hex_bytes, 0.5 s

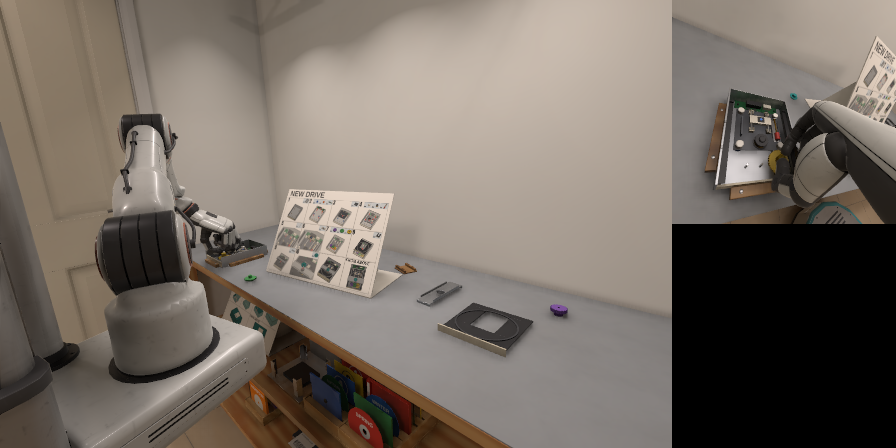R -446 383 1217, 0 100 10, 98 -2 21, 0, tips 24 51 155, 26 80 157, 9 63 92, -15 60 81, -31 59 74. Base. Camera 419, -2 23 97, 100 7 0

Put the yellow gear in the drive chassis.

7F17FA887840817809FFF800800800800800800800800800800800800800800800800800800
